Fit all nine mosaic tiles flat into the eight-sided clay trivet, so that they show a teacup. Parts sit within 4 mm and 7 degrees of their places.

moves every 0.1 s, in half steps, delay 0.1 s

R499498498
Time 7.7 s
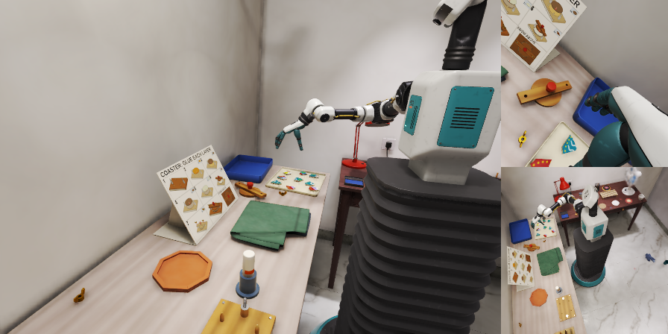C519 R550587568500600500402500521096t515488623i521606624m504606625r487607622l472604602e654540564

Rm500498500
Ri498500500m500481499r500489501l500498501
Ri496500500m500456485r500458494l502476507
Ri495500500m502446462r502437467l506446496
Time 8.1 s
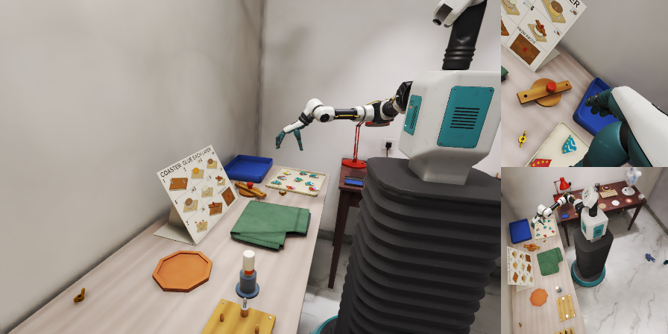C519 R550587568500600500402500521096t515488623i520606624m504593625r487598622l472602604e654540564

Rm502460457r503451448l507440468
Ri498500500m502484470l505463455
Rl501490466
Rm500499494l500500486
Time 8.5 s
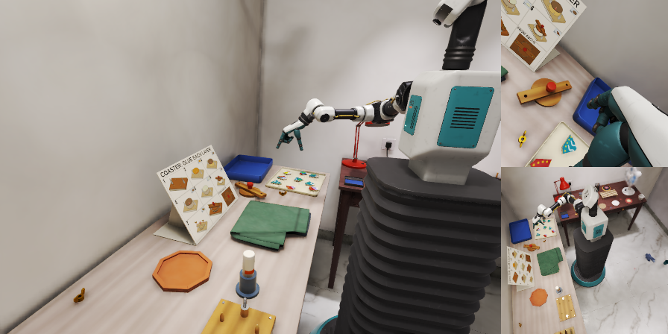C519 R550587568500600500402500521071t515488623i516604624m506544581r490540574l479538576e654540564

Rm500500496r500500498l500502495
R500498503500500497500m500500497r500501496l500501497
R505502513499500493500
R512504529499500488500r500500498
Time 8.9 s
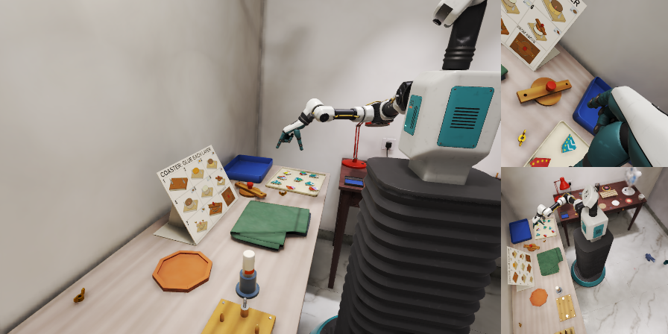C519 R550587569501600500402501521072t515488623i515606624m506544575r490540568l478539561e654540564

R518504549496502482500r500500499
R520502568496504478500
R524500583494506477500
R526502589493504475500
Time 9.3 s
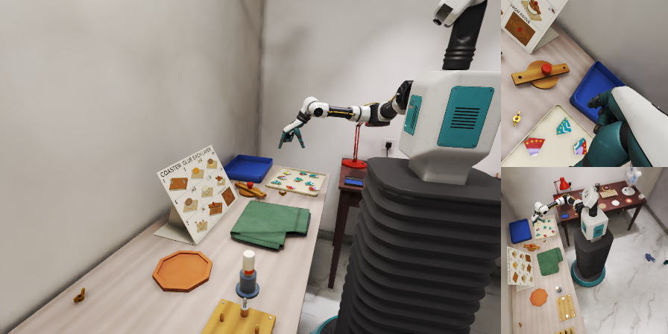C519 R554588581514599497404515523072t515488623i515606624m506544575r490540566l478539560e651542564

R527506590494502477500
R529510586497502480500
R532508587502500480500
R538500584504498479500
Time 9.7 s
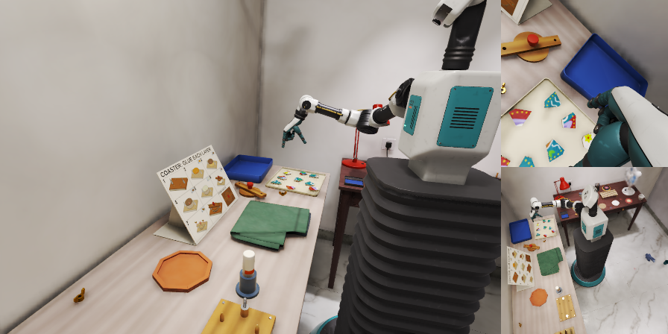C519 R561590600529595492408530524072t515488623i515606624m506544575r490540566l478539560e640550561

R547494583504496479500
R548490571502496480500
R547490557502496483500
R539490540502496486500
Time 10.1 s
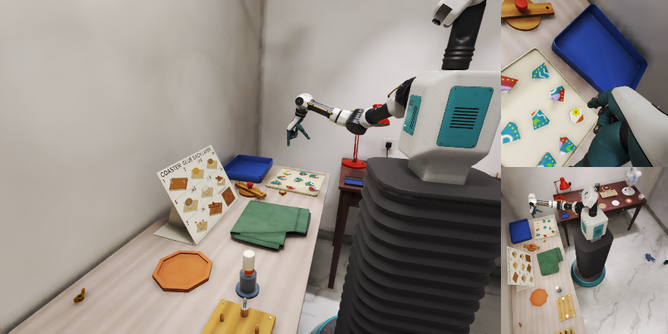C519 R570589616542590493412542522072t515488623i515606624m506544575r490540566l478539560e627551560

R528490523503496490500
R517492509501498494500
R511494504
hold
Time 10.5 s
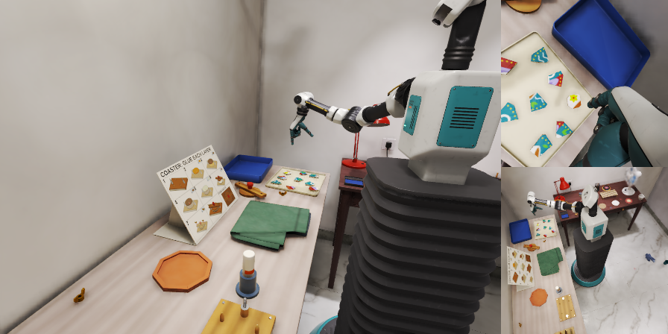C519 R575588621547588494414548520072t515488623i515606624m506544575r490540566l478539560e622548560

hold
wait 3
R504492492
hold
hold
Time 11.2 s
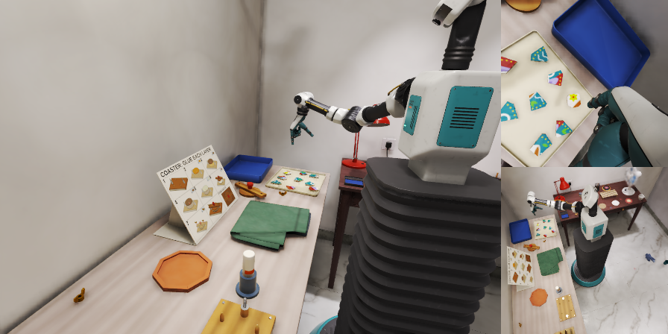C519 R576588621548588494414548520072t515488623i515606624m506544575r490540566l478539560e623548560

hold
R503506500504500502500t500506502i500494502
R505520503508500504500t500512501i500489501
R508538507512500506500t500511501i500488501
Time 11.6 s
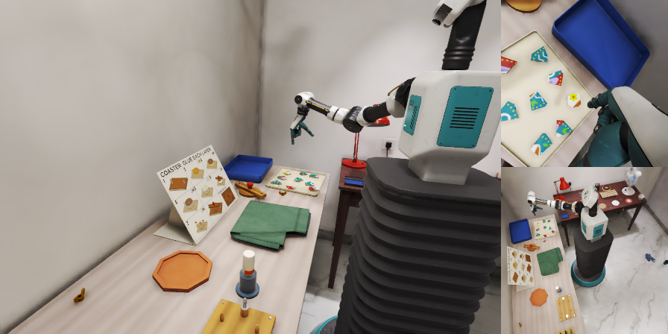C519 R576588621547588495414547520070t515489623i515604624m506544575r490540566l478539560e624548560

R509554508517502509500t500511500i500489500
R512570506523504510500t500510500i500488500
R516582500527504512500t500511500i500495500
R517586499530502512500t500508500i500492500m500500499r500500499l501500499
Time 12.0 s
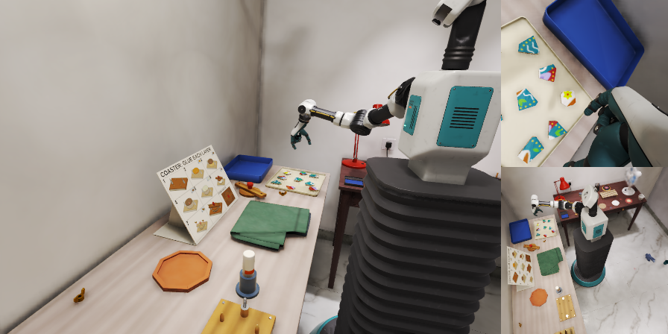C519 R577598624544590503413541525049t515502625i515590626m506544575r490540566l478539560e634552560

R517588499534502514500t500502500i500497500m500500499r500500499
R518582504535500516500t500505500i500493500
R521572507532498518500t501518498i501482498m500500498r500500498l500500498
R523558513530496519500t500503500i500496500m500500501r500500501l500500501
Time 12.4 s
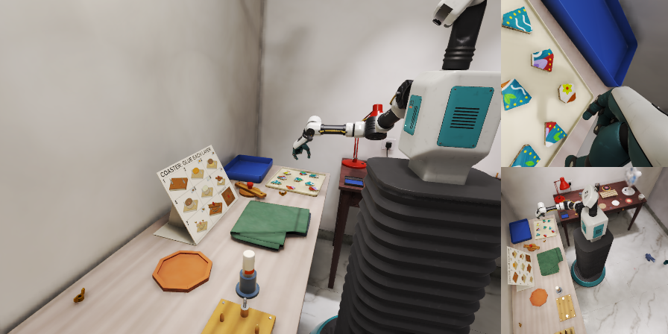C519 R580618625535590525410525535036t515511625i515581626m506544574r490540566l479539559e649558557

R522546516526494520500t499495500i499507500r500500501l500500501
R521538514522492518500
R519538511515492516500t500495500
R512536506510494510500
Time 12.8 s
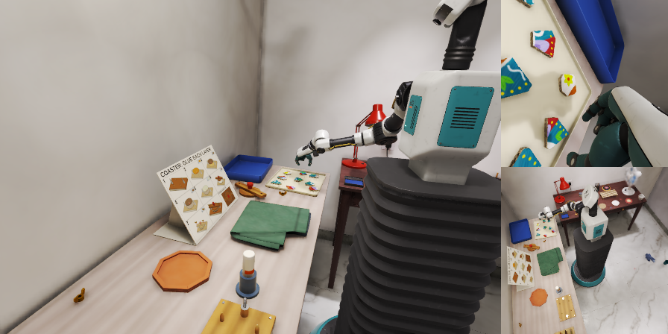C519 R585629629521588543406506535033t515514624i515580625m506544574r490540566l479539560e657562552

R505528503
R500516500
hold
R500498497
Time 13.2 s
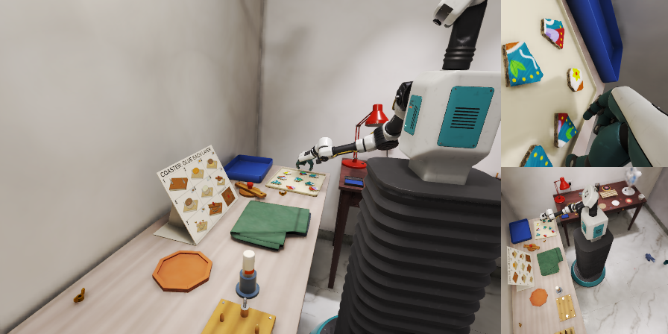C519 R586636631516587547405500532035t515512624i515581625m506544575r490540566l479539560e656566549

hold
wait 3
R498496497
hold
R499496498
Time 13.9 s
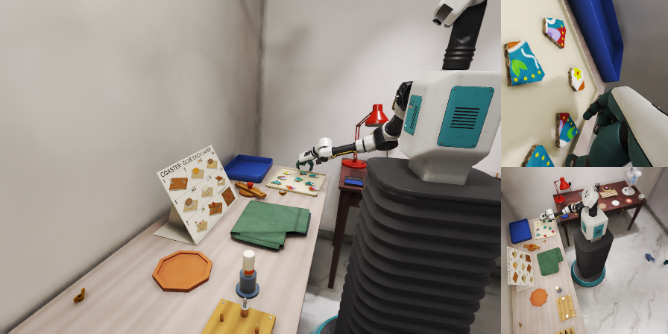C519 R586636631516587547405500532035t515512624i515581625m506544575r490540566l479539560e656567549

hold
hold
hold
R499508496
R498518494
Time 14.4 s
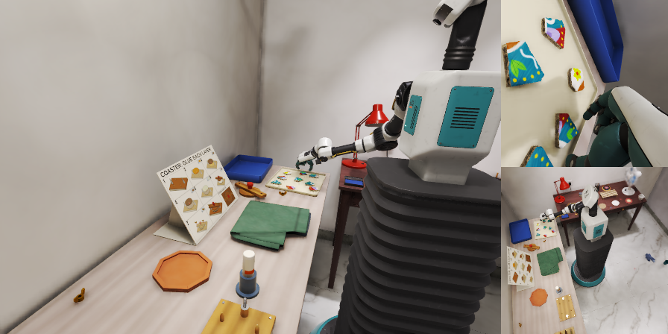C519 R586636631516587547405500533035t515512624i515581625m506544575r490540566l479539560e656567549

R499522493
R499516496
R500512497
R500506497
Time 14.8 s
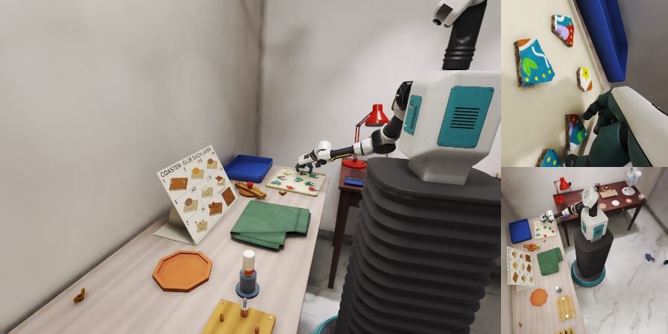C519 R586641630516587547405500533035t515512624i515581625m506544575r490540566l479539560e653570547

hold
hold
Rt500507500i500495500
hold
Ri500495500
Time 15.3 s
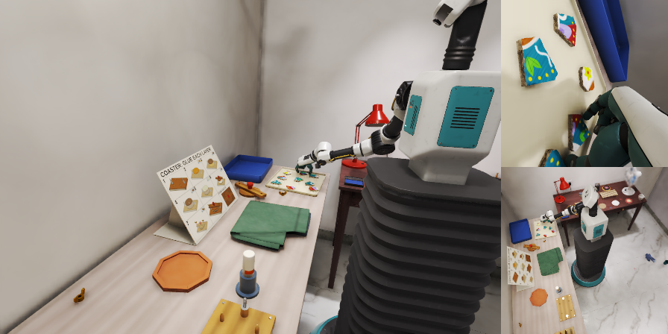C519 R586642630517587547405500533034t515513624i515580625m506544575r490540566l479539560e652571546

Rt500504500i500495500
Rt500504500i500495500
Rt501501500i501498500
Rt501505499i501495499m500500498r500500499l500500499
Rt501507499i501493499m500500497r500500497l500500497
Rt501508499i501492499m500500497l501500497
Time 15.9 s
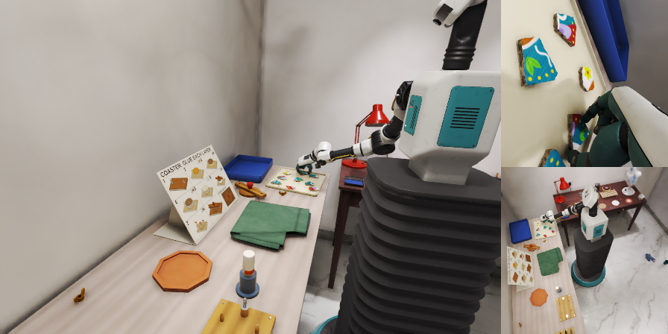C519 R586642630516587547405500533026t515518624i515575625m506544573r490540565l479539559e652571546

Rm500500497r500500497
Rm500500497r500500497l501501498
Rm500500497l500500498
Rm500500497r500500497l500500498
Rm500500497l500500498
R499490496
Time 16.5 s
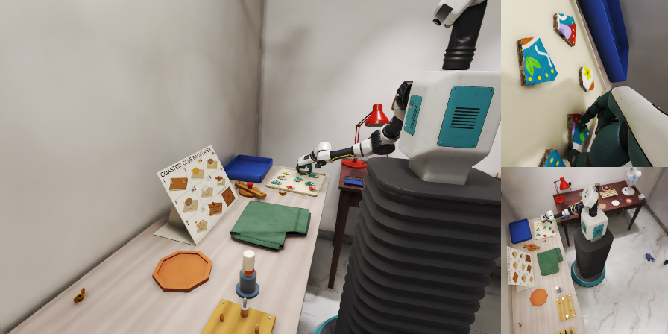C519 R586642630516587547405500533026t515519624i515575625m506544567r490540560l479540554e652571546

R495478494m500501498r499501498l500501499
R486462485499498498500
R474452470498494497500
R458450449495488494500
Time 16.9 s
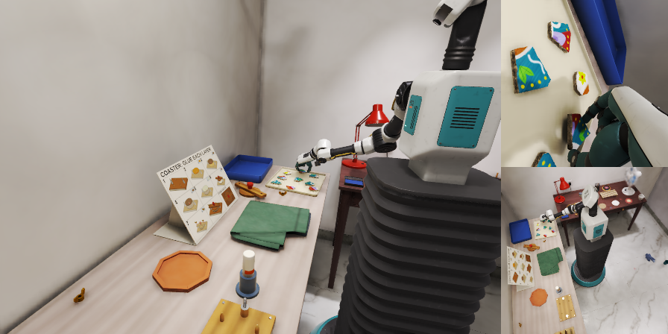C519 R584637628517587547405501532026t515519624i515575625m506545565r490541558l478541553e654569547

R441452432493484491500i500493499m500500499r500502499l500501499
R428456421491480489500
R426458418491476489500
R428458417491474489500
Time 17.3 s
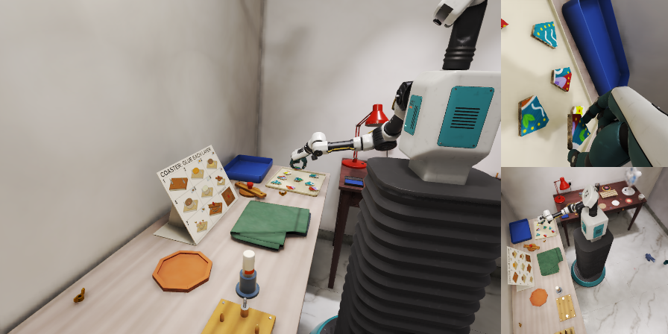C519 R572628615517588545402508520026t515519624i515575625m506545564r490542557l478542552e655567549

R429456419491474489500
R433452421491474492500
R435450417491472492500
R439448418491472492500
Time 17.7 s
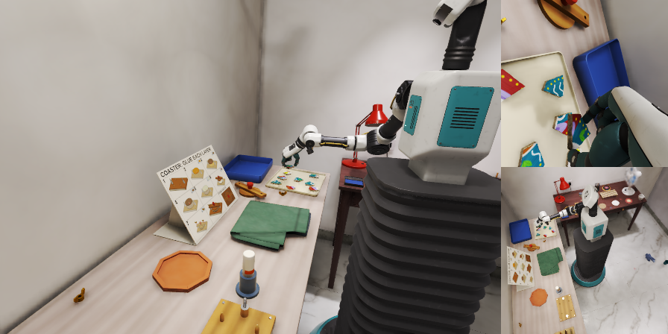C519 R557619598514589543401516500026t515519624i515575625m506545564r490543557l478542552e647571547

R440446417490472490500
R443446415488472491500
R445448413488472491500
R449450418489472493500
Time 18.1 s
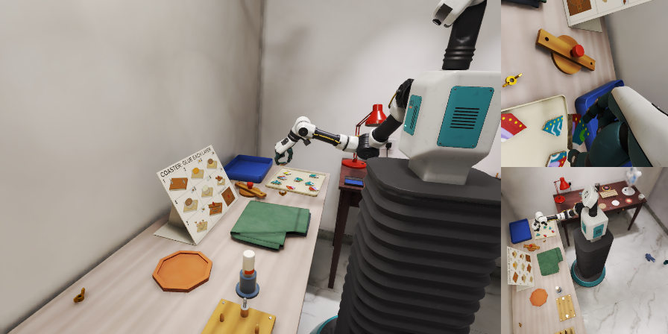C519 R545609581511591539405521479026t515519624i515575625m506545564r490543557l478542552e635575542

R455456429491474495500
R465464446492478496500
R476474463493484498500
R487484477
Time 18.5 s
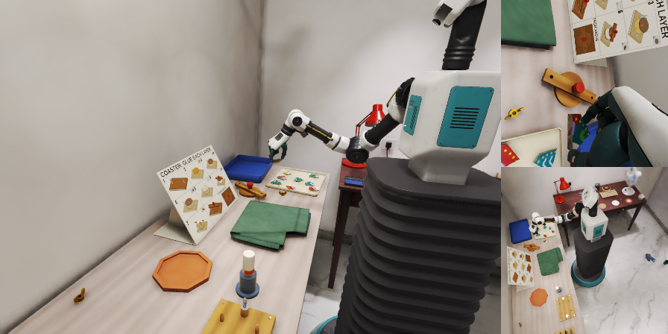C519 R535601568508593535411523461026t515519624i515575625m506545564r490543557l478542552e621578536

R496492488498496501500
hold
R500496497500500500500
hold
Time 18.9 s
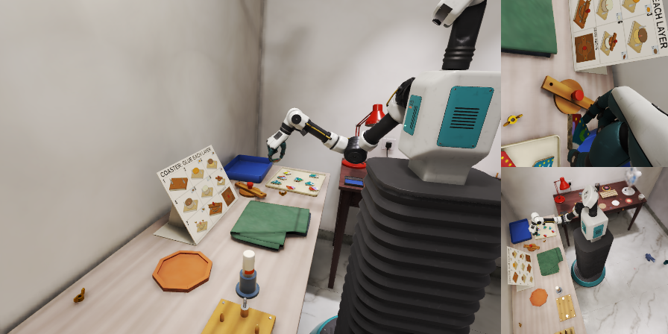C519 R534600566507594534412522458026t515519624i515575625m506545564r490543557l478542552e619578535

hold
hold
B500503500
B501510499
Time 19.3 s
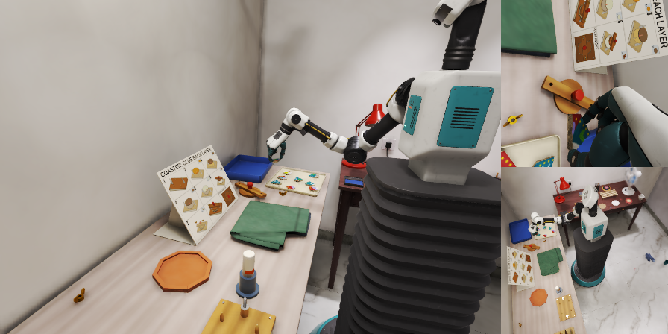C519 R534600566507594534412522458026t515519624i515575625m506545564r490543557l478542552e618578535

B503521499
B505532498
B506542497
B508551497
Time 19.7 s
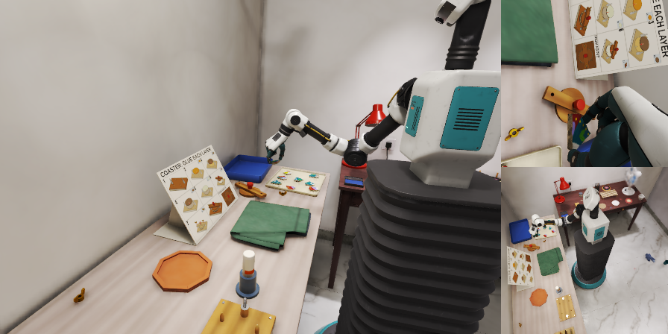C519 R531600557507594534412522459026t515519624i515575625m506545564r490543557l478542552e615578526

B509557497
B509562496
B509564496
B509564496
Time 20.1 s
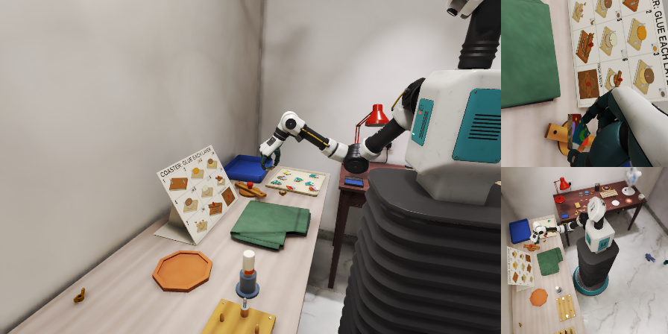C519 R523600533508594534411522460026t515519624i515575625m506545564r490543557l478542552e608578504

R504498502 B509564496
B509561496
B508555497
Rt499508499 B507548497
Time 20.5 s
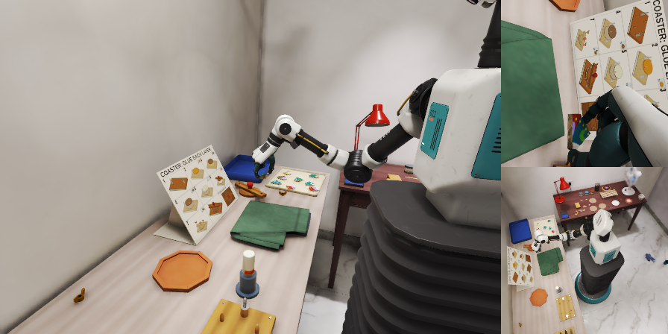C519 R514600508508594534411522461026t515519624i515575625m506545564r490543557l478542552e599578478

B505539498
B504530498
B503519499
hold
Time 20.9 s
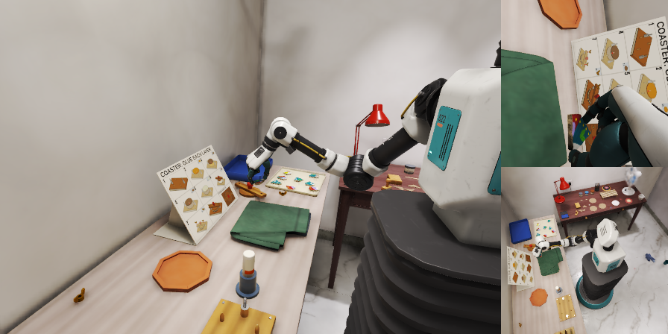C519 R509600494509594534411522461026t514519624i515575625m506545564r490543557l478542552e593578462

hold
hold
hold
hold
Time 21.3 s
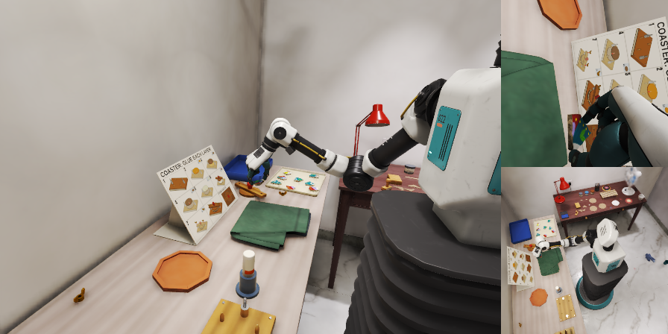C519 R509601495509594534411522461026t514519624i515575625m506545564r490543557l478542552e592578460

hold
Rt502508499
hold
hold
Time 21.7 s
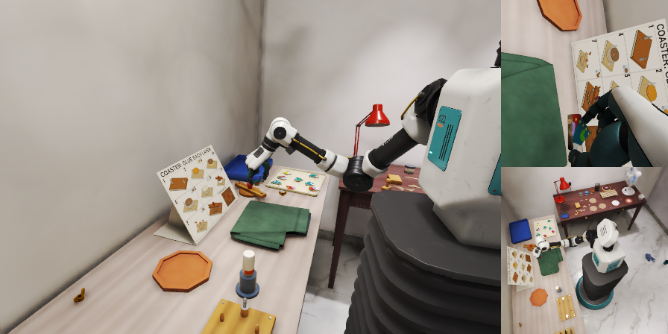C519 R508600493508594534411522461026t514519624i515575625m506545564r490543557l478542552e592578460

R502498499
R500506497e501508502
R501522494e502524503
R502540496e504540505
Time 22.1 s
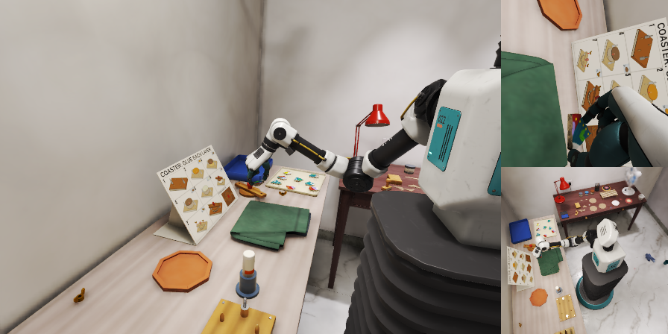C519 R509602494508594534411522461026t515519624i515575625m506545564r490543557l478542552e592578460

R500550497e504548505
R500548500e504548505
R502542499e503544508
R502532499e503540510
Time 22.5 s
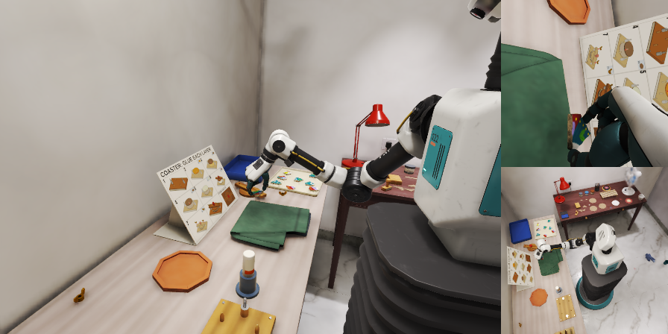C519 R509613494509594534411522461026t515519625i515575625m506545564r490543557l478542552e592588460

R500518497e500534513
R500500497
hold
hold
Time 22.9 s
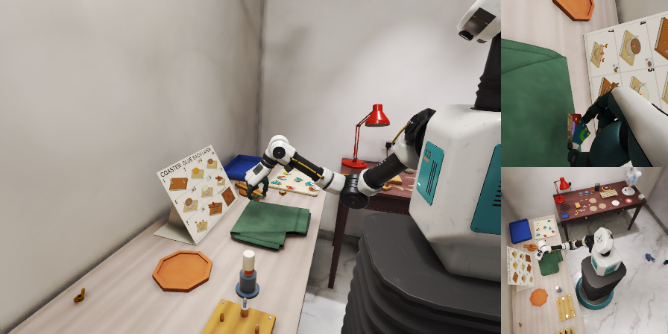C519 R509616494508594534411522461026t515519625i515575625m506545564r490543557l478542552e592595461

hold
hold
R491502489498496501500t499508499
R483504478497490502500
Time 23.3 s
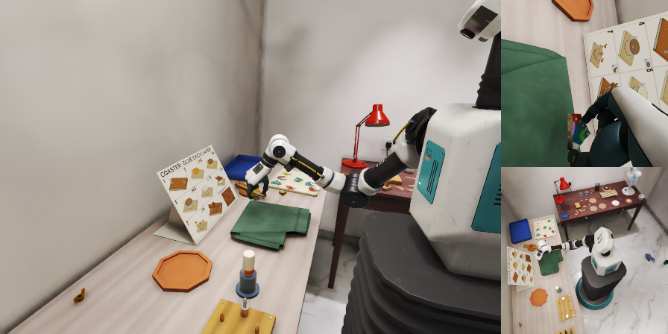C519 R509616493508594534411522461026t515519625i515575625m506545564r490543557l478542552e592594461

R469504463495484504500
R456506450495480507500
R442506436493474511500
R436508428493468511500
